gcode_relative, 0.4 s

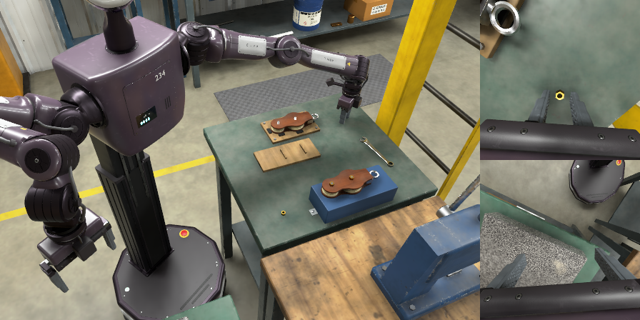R 332 -389 322, 0 0 -100, 0 100 0, 110. L 409 705 19, 0 -1 -100, -5 100 -1, 32. Base. Camera 834 -521 1058, -43 55 -72, 79 61 0

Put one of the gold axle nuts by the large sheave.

T1 G91 G1 X-0.4 Y0.1 Z0.2
T2 G91 G1 X-0.4 Y0.3 Z-5.3 A0.3 B-0.3 C0.2 S31.9
